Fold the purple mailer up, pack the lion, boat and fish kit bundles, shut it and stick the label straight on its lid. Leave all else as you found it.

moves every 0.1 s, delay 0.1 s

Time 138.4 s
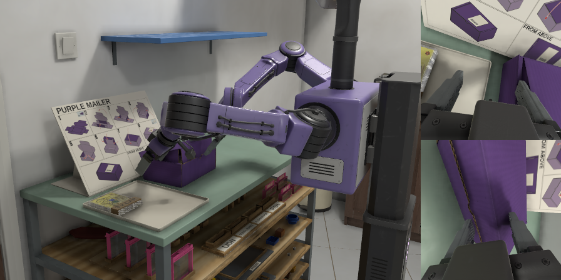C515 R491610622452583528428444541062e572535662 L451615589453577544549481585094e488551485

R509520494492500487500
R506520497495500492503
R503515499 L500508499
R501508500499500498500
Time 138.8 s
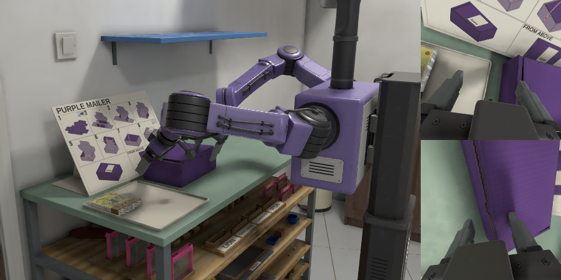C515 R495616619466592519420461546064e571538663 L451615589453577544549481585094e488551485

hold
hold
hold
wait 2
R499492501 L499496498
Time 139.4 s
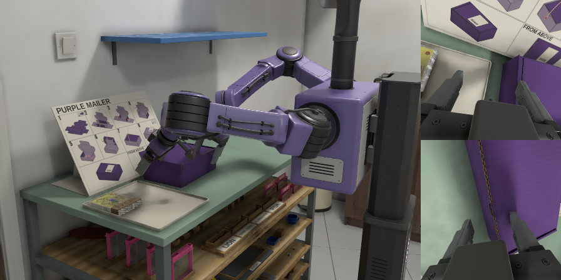C515 R495618619468593519420463546065e570539663 L451615589453577544549481585094e488551485

R500481503e507493502 L499485500494500499470e501492504
R506463517e522488511 L502475515487501492500e498480531
R514452532500500500490e537487520 L507469533478502484460e497472563
R517451548495500502500e551494531 L512468548473503478470e500471591
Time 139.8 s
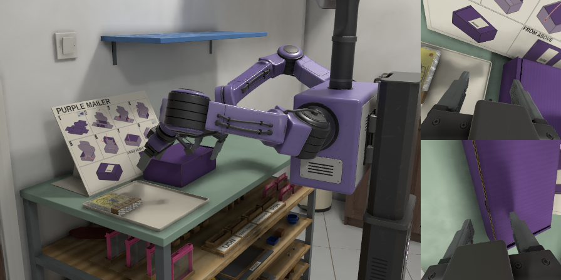C515 R495613620468593519419463546065e573537664 L450611589455580539548485586064e488548487

R515458557490500504487e558506535 L516469553472503476500e507481601
R511465564486500506500e562519537 L515477540480503481500
R508467566483500508488e561526532 L510488521
R507468566482500508500e556529526 L504496505
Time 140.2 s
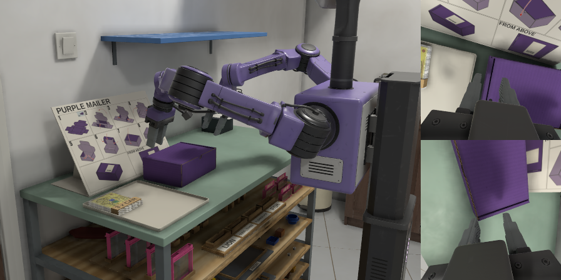C515 R500597638464593510421464550042e591537675 L454601605478597513549499587034e489541517

R507469563482500508500
R505478547487500506500
R503489527
hold
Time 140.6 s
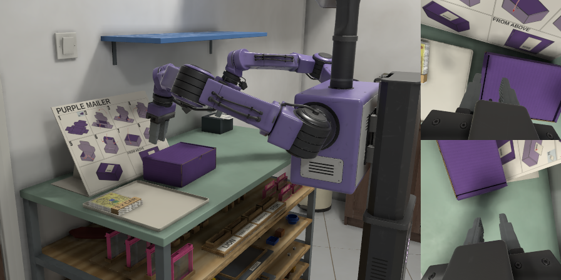C515 R503587659456589491424468556030e608546683 L455600607482598511550500587034e490541521

hold
hold
hold
R500501501500501500500
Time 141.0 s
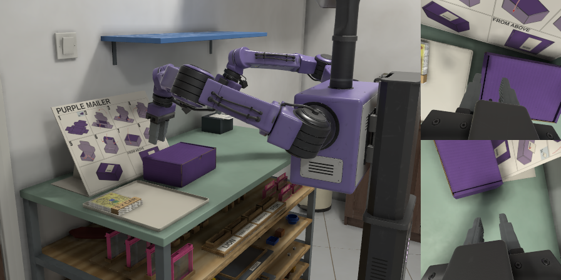C515 R503586661455589489424468557030e610547683 L455600606482598511550500587034e490541521

R498503503498504501500
R495506507494511501500
R492511514490520502500e503500500
R489516524485529503500e503497499
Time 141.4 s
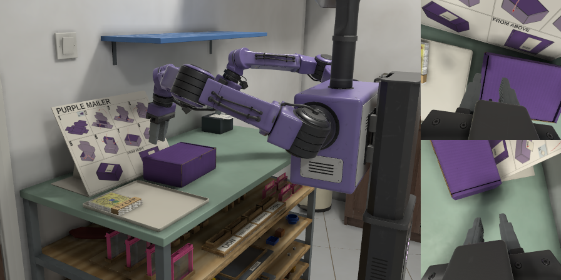C515 R502587662454588489427469561030e610547683 L455600607482598511550500587034e490541521

R487520535480538505500e506496499
R486524546476546507500e508498500
R487527557472553510500e509498500
R491528569469558513500e510498500 L500500500
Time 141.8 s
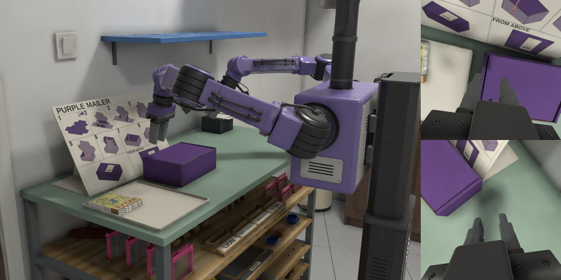C515 R498593673446584491460483590030e611546683 L455600607482598511550500587034e490541521

R498527580467561516500e512496499
R507525590466562520500e514496499
R518522596465561524500e515497499
R529518599466559528500
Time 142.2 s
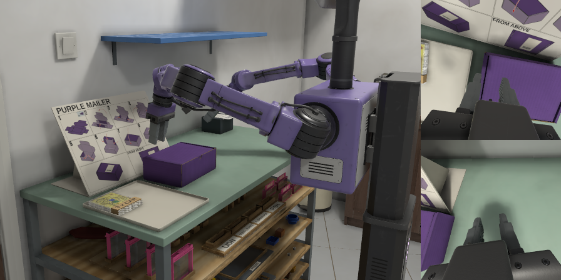C515 R496603698431572505528519594030e615545683 L455600607482598511550500587034e490541521

R539513598467554531500
R547507593469549533500
R554503585471542534500e514497498
R557498575474536534500e513497498
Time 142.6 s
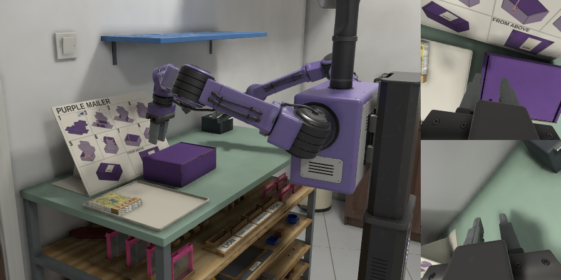C515 R507608731421554529561565545030e620545683 L455600607482598511550500587034e490541521

R557495564478529532500e512498498
R553493552481523529500e509497498
R547493541485517524500e507497498
R538494530488512519500e505499499
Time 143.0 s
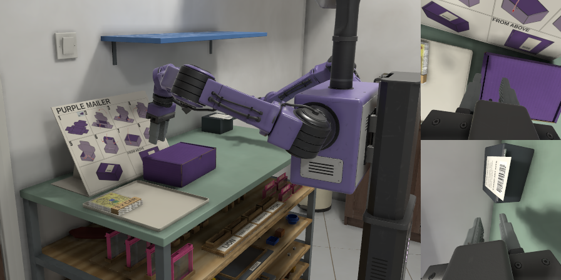C515 R526607754419534547539592502030e625544682 L455600607482598511550500587034e490541521

R527496520492508513500e504500499
R515497511495504508500e503501500
Re501500500
hold
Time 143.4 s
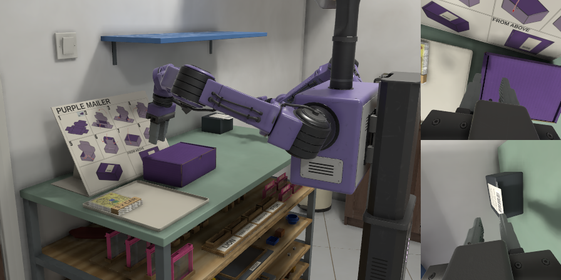C515 R536606762419525553521597487030e627544681 L455600607482598511550500587034e490541521

hold
hold
R493509504502501502500
R486517509503501504500
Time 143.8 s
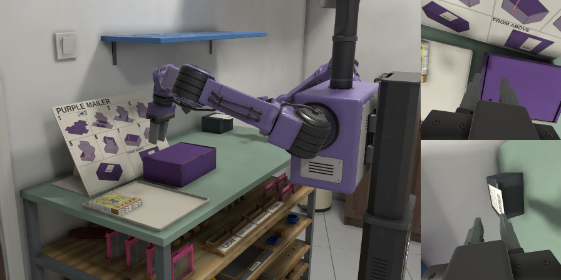C515 R537605763419524553520597486030e627544682 L455600607482598511550500587034e490541521

R481525513504501505500
R480526515504500505500
R480519513504500504500
R481510511503500503500
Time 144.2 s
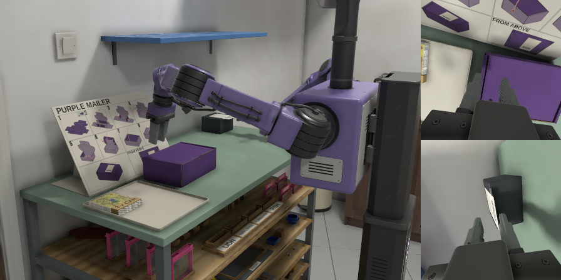C515 R530613767418518554515598491030e619551684 L455600607482598511550500587034e490541521

R482504511
R483502510501500502500
R488501508
R493501504
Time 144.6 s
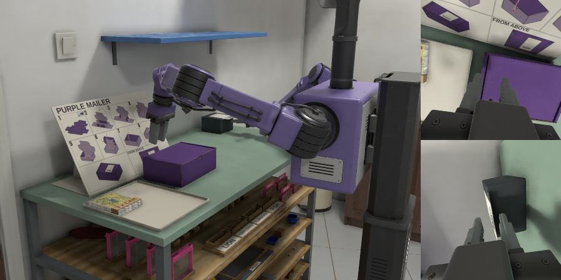C515 R524615771417514555512599493030e608556685 L455600607482598511550500587034e490541521

hold
R500499500500501500485
hold
hold
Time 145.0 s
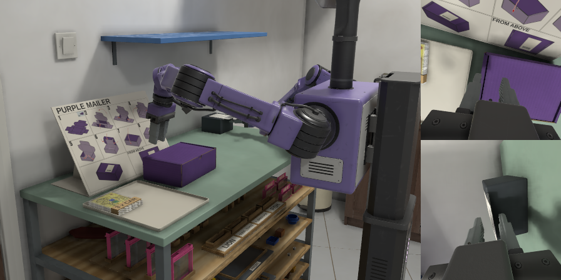C515 R523615771418514555512599493016e606558685 L455600607482598511550500587034e490541521

hold
hold
R500500499500500500485
hold
hold
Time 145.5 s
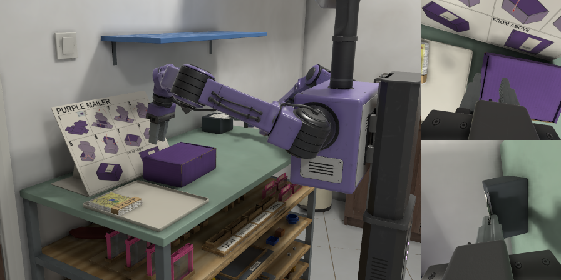C515 R523615771418514555512599493000e606557685 L455600607482598511550500587034e490541521

hold
hold
hold
R506492496
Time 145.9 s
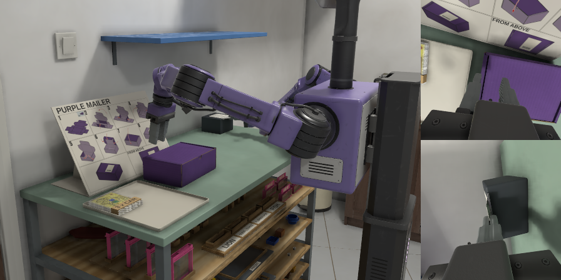C515 R523615771418514555512599493000e606557685 L455600607482598511550500587034e490541521

R513483492
R523470486
R528459482e561480495
R521461472e565487492
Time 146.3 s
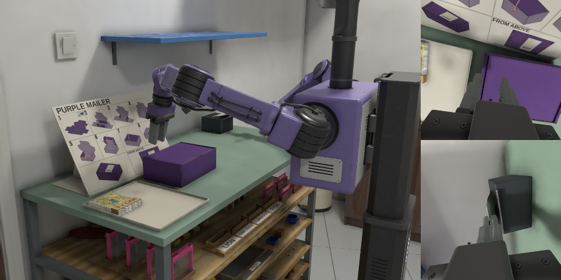C515 R528609769418514556512599493000e613553685 L455600607482598511550500587034e490541521

R501472456500498500500
R480484441500497500500
R468491433500497500500
R465494430500497500500
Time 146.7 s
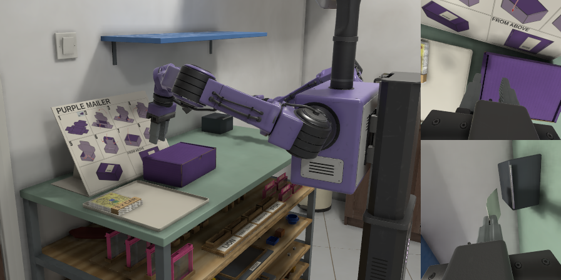C515 R528600754417514554512599493000e631548682 L455600607482598511550500587034e490541521

R465496430
R466496430500498500500
R466497431500498500500
R465497430500498500500
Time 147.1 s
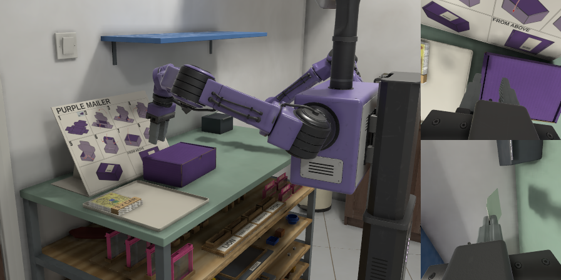C515 R516598730416514552512599493000e625538679 L455600607482598511550500587034e490541521

R465497430500498500500
R465497430500498500500
R467498430500498500500
R468500429
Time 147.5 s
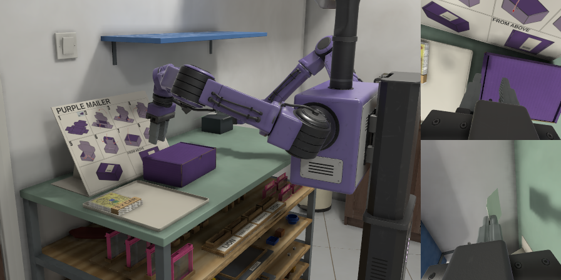C515 R505597706415513551512599494000e612530676 L455600607482598511550500587034e490541521

R470502429
R470502428
R470502428
R473503428
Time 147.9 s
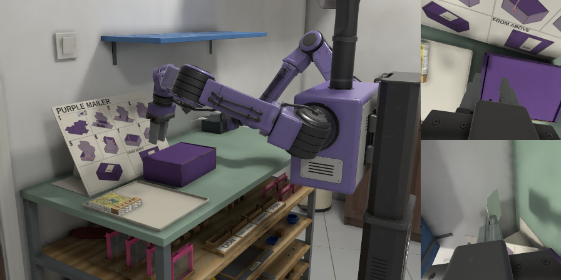C515 R494597682415514550512599494000e596526670 L455600607482598511550500587034e490541521

R478504430e450496467
R483506432e454497465
R487506433
R490507434
